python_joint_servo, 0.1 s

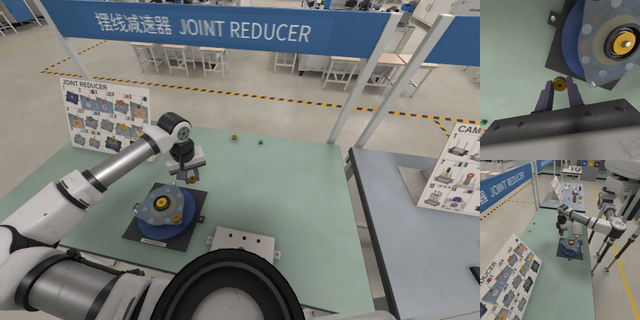R joints -75 89 88 122 90 92 -62, 641 98 895, 1 0 -100, -25 97 0, 25. Torso joints 627. Base. Head -9 49. Camera 247 -12 1416, 65 -10 -75, -15 -99 0
arm.servo_j([-1.305, 1.553, 1.530, 2.131, 1.573, 1.608, -1.074])
arm.gripper.move(0.025)
torso.move(0.627)
base.move(0.000, 0.000, 0.000)
head.move(-0.149, 0.849)

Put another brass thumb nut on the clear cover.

arm.servo_j([-1.400, 1.567, 1.513, 2.150, 1.553, 1.616, -1.297])
arm.gripper.move(0.000)
